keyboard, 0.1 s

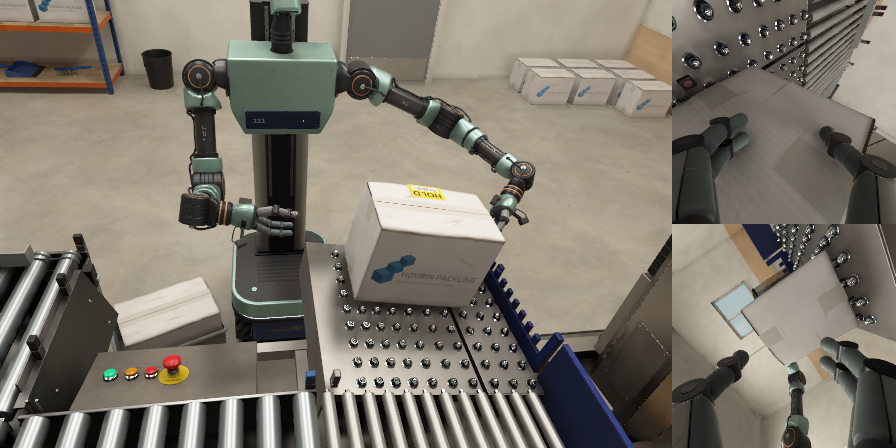R -69 728 924, 98 19 12, -22 85 47, 79, tips 0 -48 146, 12 48 147, -12 48 147. L 482 816 1006, -52 47 -71, 11 -79 -60, 78, tips 0 48 146, 12 -47 147, -12 -47 147. Camera 1613, 4 62 79, 100 -7 0

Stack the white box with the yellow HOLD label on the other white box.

L> a2 r1 x1
